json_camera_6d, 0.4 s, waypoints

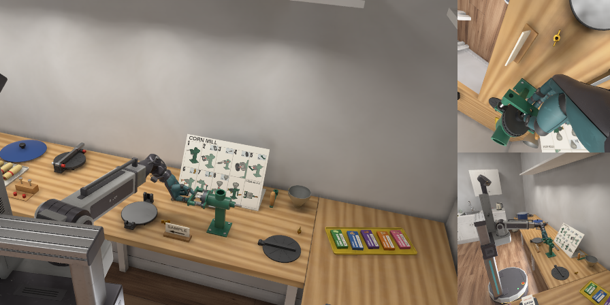R -163 193 1892, 95 21 -21, -7 85 52, 17, tips 15 29 122, 24 60 122, 6 61 123, -8 28 65, -17 31 57. Base. Camera 1285, 5 -86 -51
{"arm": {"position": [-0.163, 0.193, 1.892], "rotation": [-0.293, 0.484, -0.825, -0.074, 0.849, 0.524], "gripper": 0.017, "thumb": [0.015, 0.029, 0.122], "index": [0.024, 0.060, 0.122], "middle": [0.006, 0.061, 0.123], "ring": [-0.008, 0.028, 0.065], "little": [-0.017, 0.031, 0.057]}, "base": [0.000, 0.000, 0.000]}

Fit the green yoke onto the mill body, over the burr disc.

{"arm": {"position": [-0.153, 0.195, 1.890], "rotation": [-0.292, 0.484, -0.825, -0.073, 0.849, 0.524], "gripper": 0.002, "thumb": [0.017, 0.048, 0.115], "index": [0.022, 0.053, 0.120], "middle": [0.006, 0.053, 0.119], "ring": [-0.008, 0.028, 0.063], "little": [-0.016, 0.030, 0.058]}, "base": [0.000, 0.001, 0.000]}
